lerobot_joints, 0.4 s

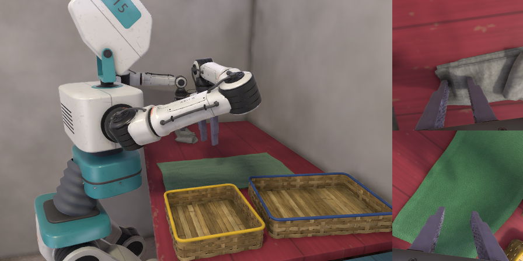R joints 120 47 -94 121 -69 92 -112, 371 -167 134, 11 1 -99, 11 -99 0, 48. L joints 104 45 -108 74 101 -85 7, 556 333 17, 2 1 -100, -34 -94 -1, 34. Torso joints 202. Base. Camera -214 -953 474, 53 79 -30, 83 -56 0
{"right_j1.pos": 119.6, "right_j2.pos": 46.5, "right_j3.pos": -94.0, "right_j4.pos": 120.9, "right_j5.pos": -69.2, "right_j6.pos": 92.4, "right_j7.pos": -111.8, "right_grip.pos": 37, "left_j1.pos": 103.8, "left_j2.pos": 45.4, "left_j3.pos": -107.7, "left_j4.pos": 74.1, "left_j5.pos": 100.7, "left_j6.pos": -84.7, "left_j7.pos": 6.8, "left_grip.pos": 26, "t1.pos": 202.0, "forward.pos": 0.0, "left.pos": 0.0, "turn_left.pos": 0.0}

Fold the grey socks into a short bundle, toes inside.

{"right_j1.pos": 119.6, "right_j2.pos": 46.4, "right_j3.pos": -94.0, "right_j4.pos": 120.8, "right_j5.pos": -69.2, "right_j6.pos": 92.4, "right_j7.pos": -111.9, "right_grip.pos": 37, "left_j1.pos": 103.3, "left_j2.pos": 44.9, "left_j3.pos": -107.6, "left_j4.pos": 74.1, "left_j5.pos": 101.1, "left_j6.pos": -84.8, "left_j7.pos": 7.4, "left_grip.pos": 11, "t1.pos": 201.6, "forward.pos": -0.1, "left.pos": 0.0, "turn_left.pos": 0.0}
